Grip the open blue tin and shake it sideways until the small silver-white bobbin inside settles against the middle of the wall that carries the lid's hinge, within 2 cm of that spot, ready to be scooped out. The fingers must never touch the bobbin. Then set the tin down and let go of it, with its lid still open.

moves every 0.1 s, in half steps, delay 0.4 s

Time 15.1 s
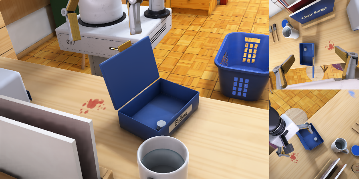C535 R479559381505592462414523545144

hold
R511504501502500501500
R525510504504502505500
R544520507507504508500
R560528511507508513500
R570536516508508515500
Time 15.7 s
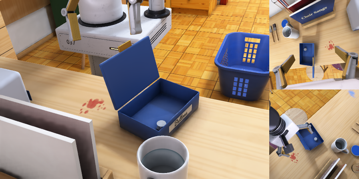C535 R479559381505593462414523545144

R576538524506510519500
R574542532503512520500
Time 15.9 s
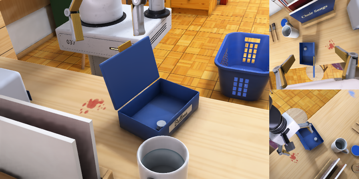C535 R481560382504593464414521546144

R573542538500512522500
R570544543497512523500
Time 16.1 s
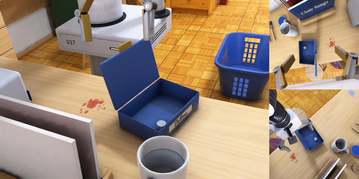C535 R486563382499594466414517549144

R567546549494512524500
R566548550490512524500
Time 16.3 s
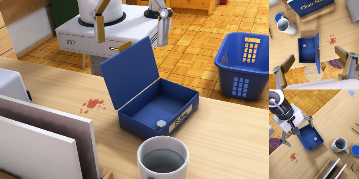C535 R493566385493594468415511551144

R567550549484512523500
R573554538479510523500
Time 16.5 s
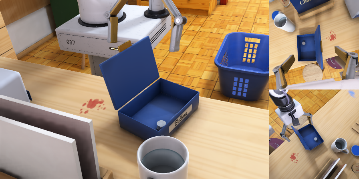C535 R499570388485593468416505554144

R580556524473510522500
R580554506470508518500
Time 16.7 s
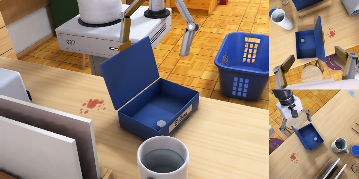C535 R503573391479592467417501556144

R573544490470504514500
R552530487477502509500
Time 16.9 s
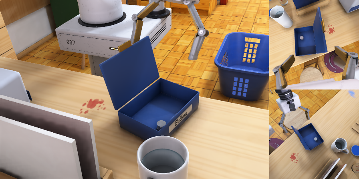C535 R510578397469587463420497560144

R528516490
hold
